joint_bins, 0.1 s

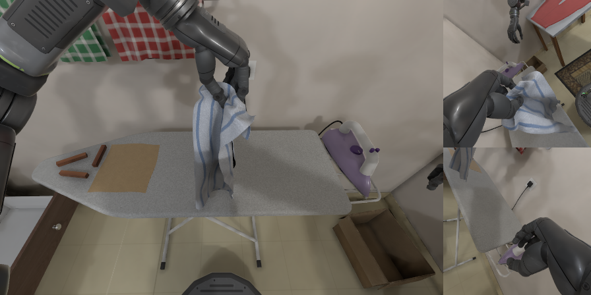R joints 104 117 -102 105 129 -62 -63, 281 -499 1081, 21 17 -96, 74 62 27, 29, tips 15 25 125, 21 69 125, 4 69 125, -12 69 122, -28 71 109. L joints 95 26 -59 102 108 -85 -8, 357 -4 1272, 0 0 -100, 0 100 0, 0, tips 20 -52 120, 22 -65 125, 5 -41 121, -12 -51 122, -28 -53 109. Torso joints 384. Base. Head 0 49. Camera 69 -3 1478, 66 0 -75, 0 -100 0

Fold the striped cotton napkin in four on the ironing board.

128 128 128 128 128 128 128 78 128 128 128 128 128 128 128 128 128 128 128 128 128 128 128 128 128 128 128 128 128 128 0 128 128 128 128 128 128 128 128 128 128 128 128 128 128 128 128 128 128 128 128 128
